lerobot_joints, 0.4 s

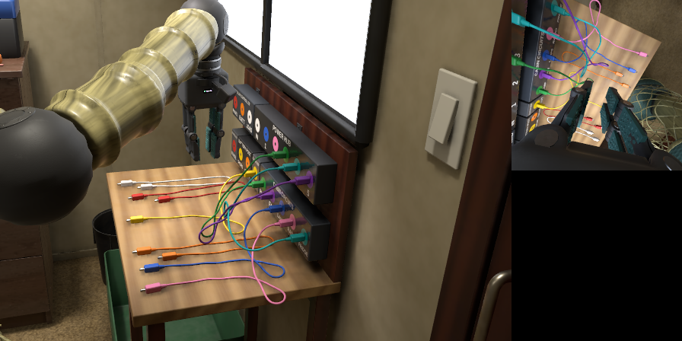R joints 149 82 45 123 -76 -95 -35, 543 -459 983, 3 4 -100, -96 29 -2, 26. Torso joints 524. Camera -18 -1250 1366, 60 69 -41, 76 -65 4
{"j1.pos": 148.9, "j2.pos": 82.2, "j3.pos": 45.2, "j4.pos": 122.6, "j5.pos": -76.3, "j6.pos": -95.2, "j7.pos": -34.6, "grip.pos": 23, "t1.pos": 523.5}

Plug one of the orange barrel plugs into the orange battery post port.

{"j1.pos": 146.9, "j2.pos": 86.9, "j3.pos": 43.0, "j4.pos": 129.4, "j5.pos": -78.8, "j6.pos": -94.8, "j7.pos": -81.1, "grip.pos": 23, "t1.pos": 523.4}
